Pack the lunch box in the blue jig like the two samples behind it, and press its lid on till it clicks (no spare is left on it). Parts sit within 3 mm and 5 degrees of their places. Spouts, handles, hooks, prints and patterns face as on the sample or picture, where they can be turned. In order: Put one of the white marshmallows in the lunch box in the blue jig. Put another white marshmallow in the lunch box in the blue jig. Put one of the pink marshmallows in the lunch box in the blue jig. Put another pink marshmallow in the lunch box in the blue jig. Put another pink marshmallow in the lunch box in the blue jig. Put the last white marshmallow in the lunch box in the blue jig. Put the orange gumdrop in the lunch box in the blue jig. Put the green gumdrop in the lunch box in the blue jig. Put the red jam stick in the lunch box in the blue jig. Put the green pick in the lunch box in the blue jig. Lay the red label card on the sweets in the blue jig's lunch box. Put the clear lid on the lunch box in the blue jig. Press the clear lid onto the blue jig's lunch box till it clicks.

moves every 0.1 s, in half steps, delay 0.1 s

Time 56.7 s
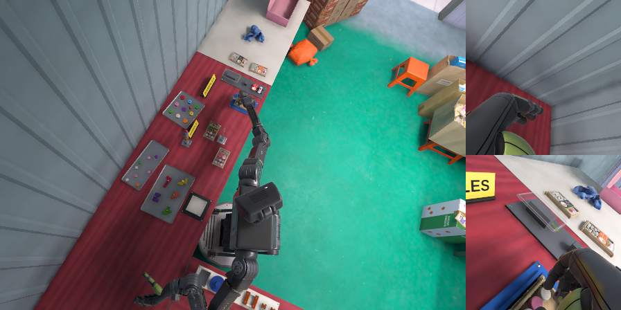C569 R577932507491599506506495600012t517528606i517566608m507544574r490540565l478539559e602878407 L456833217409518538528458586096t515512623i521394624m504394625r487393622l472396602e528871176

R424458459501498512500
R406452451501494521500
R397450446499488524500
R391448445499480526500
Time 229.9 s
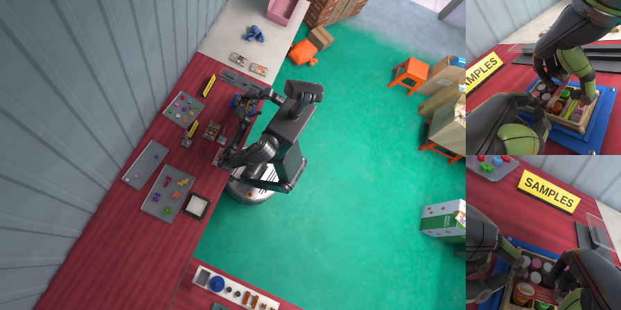C569 R592934504492599489421501562023t517520606i516574608m506543575r490540566l478539559e685909476 L585936483524595521543509410000t532422595i529390621m506460564r490463559l478462554e552903381

hold
hold
hold
hold
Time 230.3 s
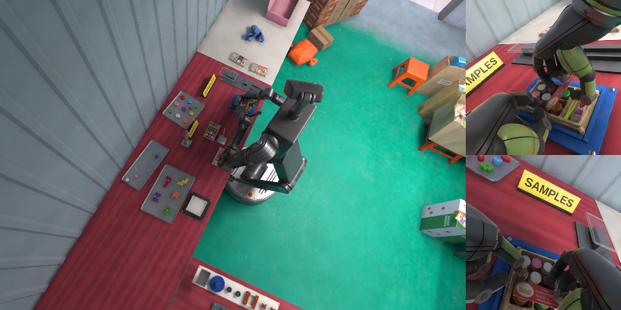C569 R592934504492599489421501562023t517520606i516574608m506543575r490540566l478539559e685909476 L585936483524595521543509410000t532422595i529390621m506460564r490463559l478462554e552903381

L500496500
hold
L500496498
hold
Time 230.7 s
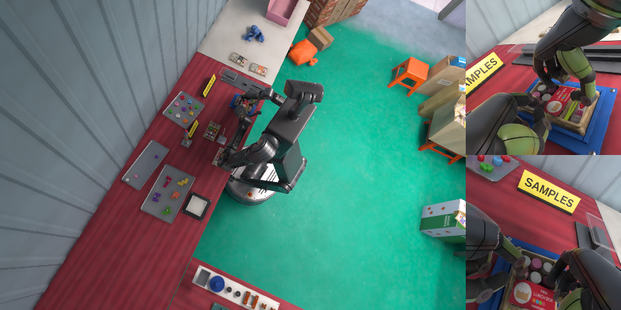C569 R592934504492599489421501562023t517520606i516574608m506543575r490540566l478539559e685909476 L585935483524595521543509410000t532422595i529390621m506460564r490463559l478462554e552903381

L500496498
hold
hold
L500496500
L500494500
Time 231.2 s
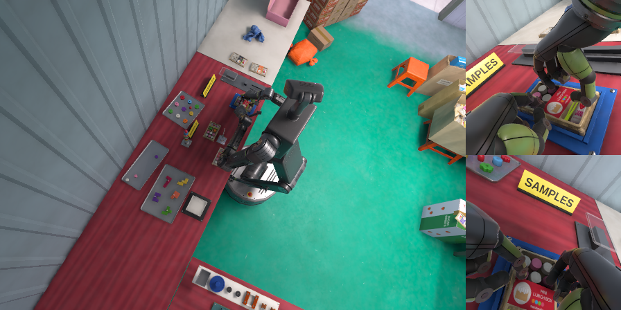C569 R592934504492599489421501562023t517520606i516574608m506543575r490540566l478539559e685909476 L585935483524595521543509410000t532422595i529390621m506460564r490463559l478462554e552903381

L498490498
L495484490
L495480482
L496480476
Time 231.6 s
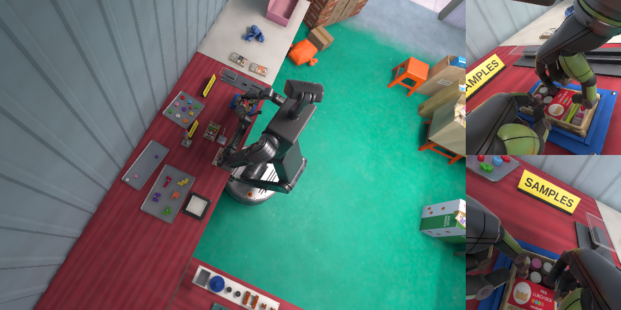C569 R592934504492599489421501562023t517520606i516574608m506543575r490540566l478539559e685909476 L584933482524595521543509410000t532422595i529390621m506460564r490463559l478462554e552903381

L498482474e487492483
L499488482
hold
L500498498
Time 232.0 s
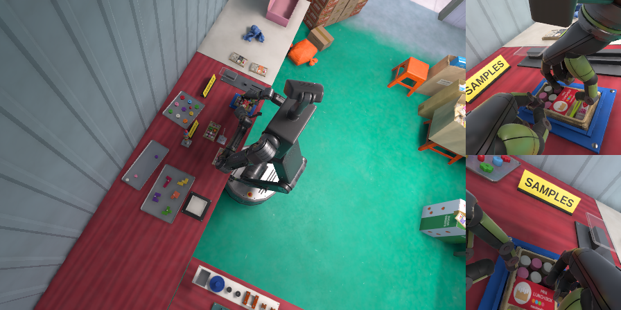C569 R592934503492599489421501562023t517520606i516574608m506543575r490540566l478539559e684909476 L584929478524595521543509410000t532422595i529390621m506460564r490463559l478462554e549901378

hold
R500496500t499494502i499506501
R502488502500492500500t498490508i498509507
R504480504500480498500i499508507
R509482507502460496500t499495505
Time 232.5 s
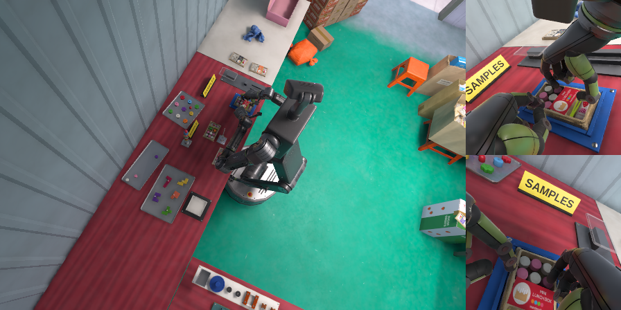C569 R592933504493599489421501561027t516518607i516577608m506543575r490540566l478539559e685909477 L584929478524595521543509410000t532422595i529390621m506460564r490463559l478462554e549901377

R509488509502442496500t499498501
R509492509502434496500t500499500
R509494509502434494500
R507496508502434494500
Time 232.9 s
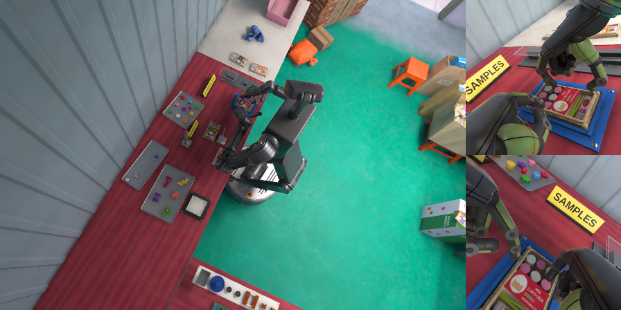C569 R594930506500599489403503525038t515510614i515583615m506543575r490540566l478539559e689903496 L584929478524595521543509410000t532422595i529390621m506460564r490463559l478462554e549901377

R504496506502432496500e491462577
R506496504502434496500
R506498504504434496500
R506498506504432498500
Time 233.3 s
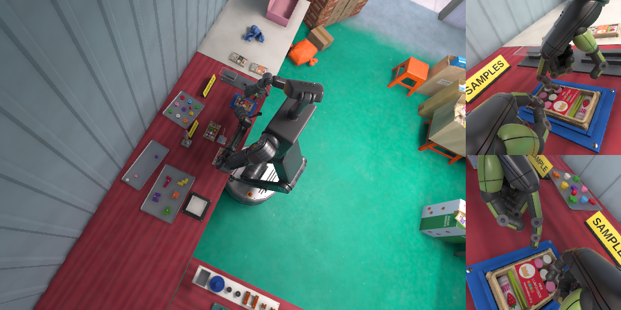C569 R596930508509599493403507476038t515510614i515583615m506543575r490540566l478539559e687895513 L584929478524595521543509410000t532422595i529390621m506460564r490463559l478462554e549901377

R508498505504432498500
R508496503506432498500e464486532
R508498503506432500500e462492525
R510498503506432500500e463492522
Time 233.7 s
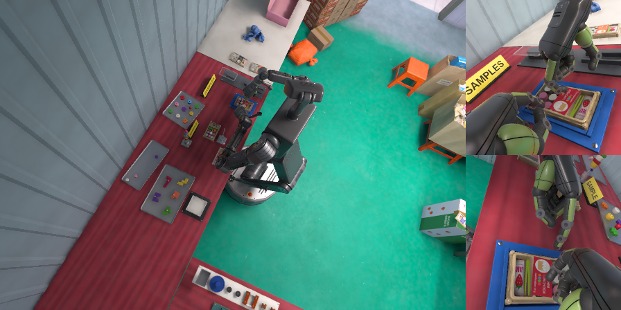C569 R597930510513599502427511432038t515510614i515583615m506543575r490540566l478539559e680890523 L584929478524595521543509410000t532422595i529390621m506460564r490463559l478462554e549901377

R512500505506436500500
R515504507504448500500
R516508505502464500500
R512504501502482500500
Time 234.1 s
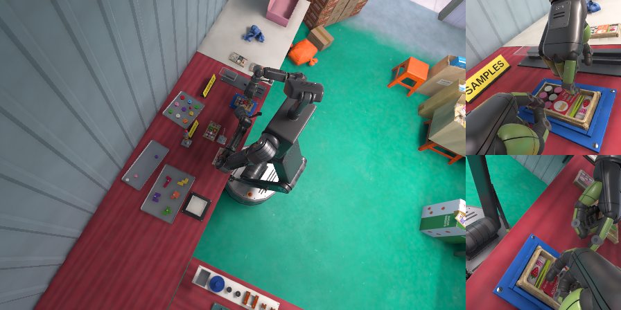C569 R600930512510599510465513407038t515510614i515583615m506543575r490540566l478539559e673888527 L583929478524595521543509410000t532422595i529390621m506460564r490463559l478462554e549901377

hold
R500498498
R500498498500500500500
hold
R500498498
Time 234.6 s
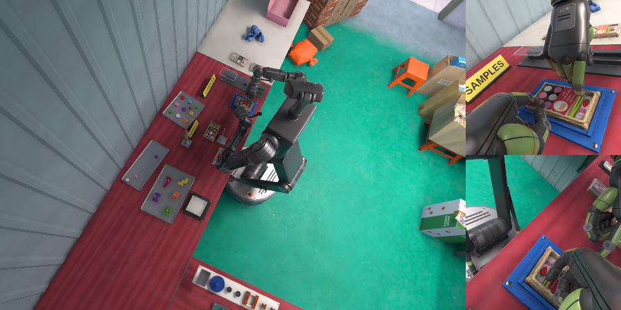C569 R601931512509599512473514405038t515510614i515583615m506543575r490540566l478539559e673887528 L584929478524595521543509410000t532422595i529390621m506460564r490463559l478462554e549901377

R500500496 L502500504500502500500
R502502496 L507502510500506502500
R502504496 L509502513500512506500
R502506498 L509504517499518508500
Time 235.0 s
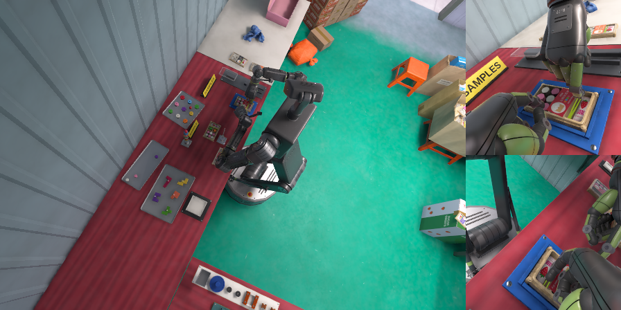C569 R601932512509599512473514405038t515510614i515583615m506543575r490540566l478539559e673887528 L584930479524595520540509409000t532422595i529390621m506460564r490463559l478462554e549901379

R500506498 L511504521499518508500
R500504496 L511506521500516506500
L513510517500512504500
R502498496 L511512515
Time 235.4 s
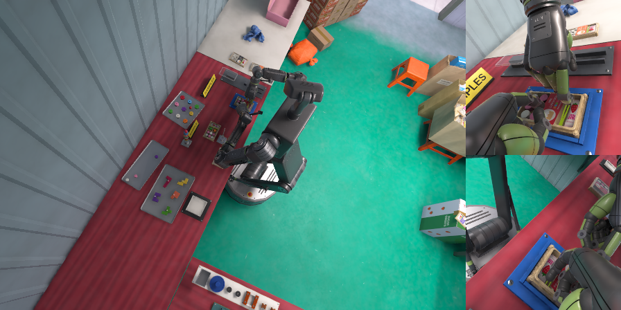C569 R601933512509599512473514405038t515510614i515583615m506543575r490540566l478539559e673888527 L587932484521596517528510405000t532422595i529390621m506460564r490463559l478462554e548900385

L509512509
L504512502
hold
hold
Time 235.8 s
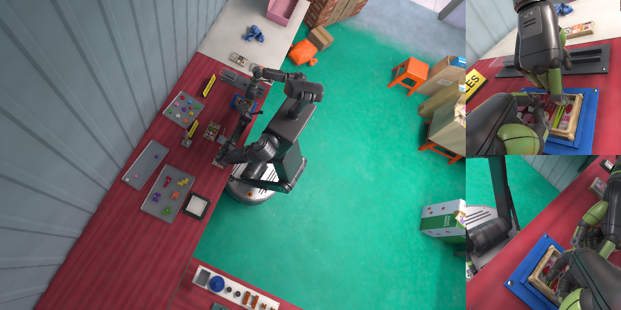C569 R601933512509599512473514405038t515510614i515583615m506543575r490540566l478539559e673888527 L588935486521596516527510404000t532422595i529390621m506460564r490463559l478462554e549900387

hold
hold
L502502498
hold
L500502498
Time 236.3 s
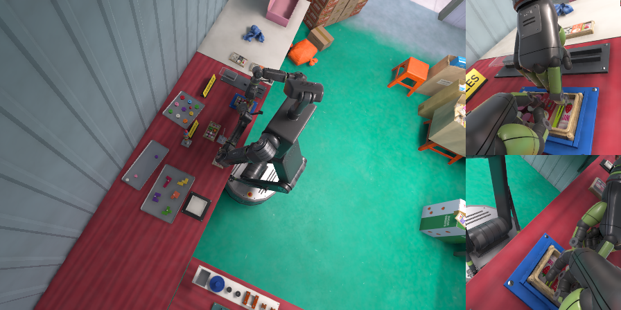C569 R601933512509599512473514405038t515510614i515583615m506543575r490540566l478539559e673888527 L588935486521596516527510404000t532422595i529390621m506460564r490463559l478462554e549901387

L500502498
hold
hold
R498498498
R498498500
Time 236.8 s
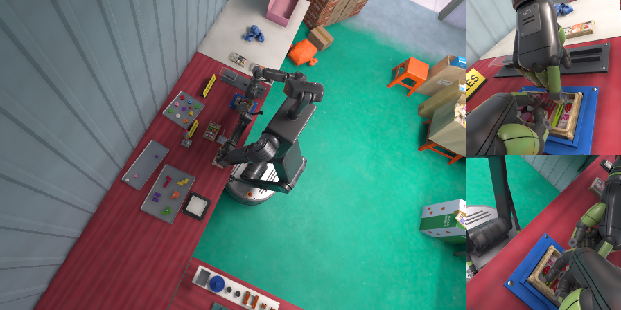C569 R601933512509599512473514405038t515510614i515583615m506543575r490540566l478539559e673888527 L588935486521596517527511404000t532422595i529390621m506460564r490463559l478462554e549901387

R496498500
R496498500
R496498500
hold
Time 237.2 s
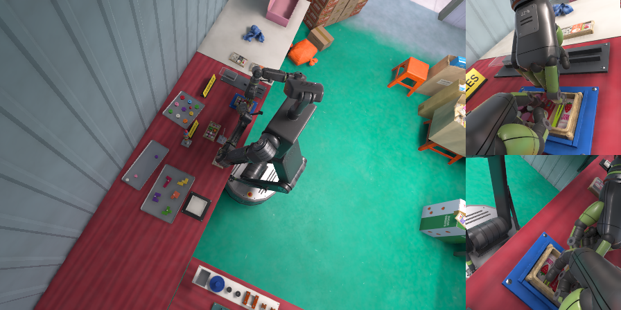C569 R601933512509599512473514405038t515510614i515583615m506543575r490540566l478539559e672888527 L588935486521596517527511404000t532422595i529390621m506460564r490463559l478462554e549901387

hold
Li500501501
hold
hold
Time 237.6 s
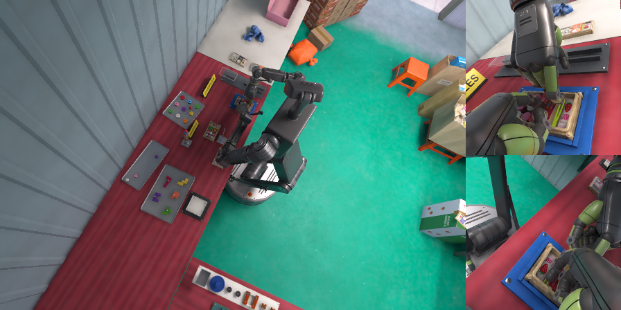C569 R600933513509599512473514405038t515510614i515583615m506543575r490540566l478539559e672888527 L588935486521596517527511404000t532422595i529389621m506460564r490463559l478462554e549901387

R500498498 L500502498i500501500
Li499502500
hold
hold
hold
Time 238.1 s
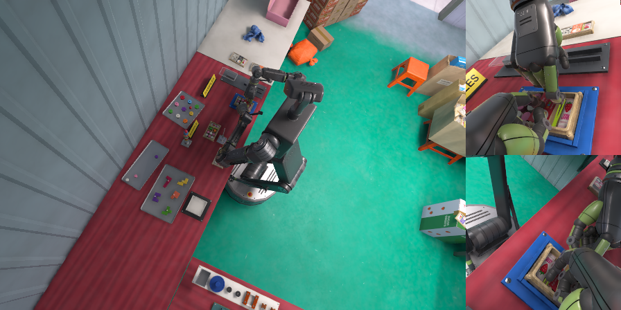C569 R600933513509599512473514405038t515510614i515583615m506543575r490540566l478539559e672888527 L588936486521596517527511404000t532422595i529390621m506460564r490463559l478462554e549901386

R498498498500502502500
hold
R498498500
hold
Ri499501500
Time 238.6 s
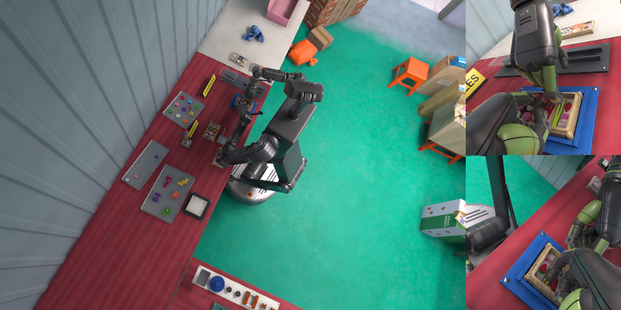C569 R600933513508599512472513405038t515510614i516583615m506543575r490540566l478539559e672888527 L588936486521596517527511404000t532422595i529389621m506460564r490463559l478462554e549901386

hold
Li499503501
hold
Li499503502
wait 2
R498498498 Li500502501
hold
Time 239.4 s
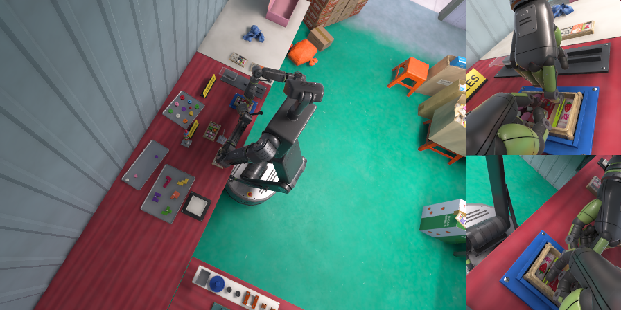C569 R600933513508599512472513405038t515510614i515583615m506543575r490540566l478539559e672888527 L588936486521596517527511404000t532422595i528390622m506460564r490463559l478462554e549901386

Li500501500
hold
Ri499501501
Li500503501
Li500504501
R502498498502500498500
